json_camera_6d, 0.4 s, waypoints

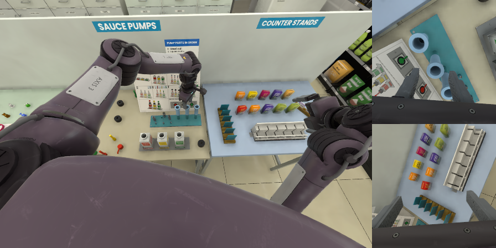R 411 -31 467, 20 -15 97, 44 90 5, 110. L 10 -120 803, 0 50 87, -53 74 -42, 50. Base. Camera 1581, 0 -50 -87
{"right": {"position": [0.411, -0.031, 0.467], "rotation": [0.875, -0.419, -0.244, 0.442, 0.896, 0.046], "gripper": 0.110}, "left": {"position": [0.010, -0.120, 0.803], "rotation": [0.848, 0.459, -0.266, -0.531, 0.737, -0.419], "gripper": 0.050}, "base": [0.000, 0.000, 0.000]}

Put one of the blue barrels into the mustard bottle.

{"right": {"position": [0.411, -0.031, 0.467], "rotation": [0.874, -0.420, -0.244, 0.443, 0.896, 0.045], "gripper": 0.110}, "left": {"position": [0.008, -0.106, 0.823], "rotation": [0.848, 0.459, -0.266, -0.530, 0.737, -0.419], "gripper": 0.050}, "base": [0.000, 0.000, 0.000]}
